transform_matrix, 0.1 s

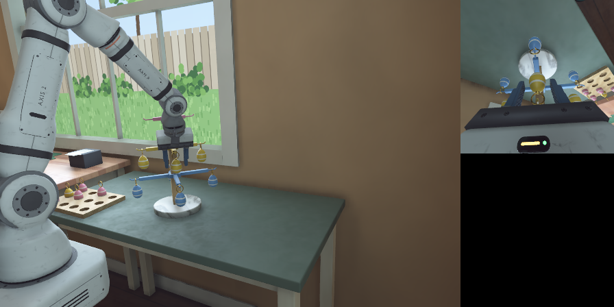R 542 -19 207, 28 27 -92, -69 72 0, 52. Camera -278 -691 487, 84 48 -24, 48 -88 -5
matrix: -0.665 -0.693 0.279 0.542 -0.639 0.721 0.268 -0.019 -0.387 0.000 -0.922 0.207; gripper: 0.052

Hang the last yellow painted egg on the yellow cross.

matrix: -0.665 -0.693 0.279 0.540 -0.639 0.721 0.268 -0.022 -0.387 0.000 -0.922 0.215
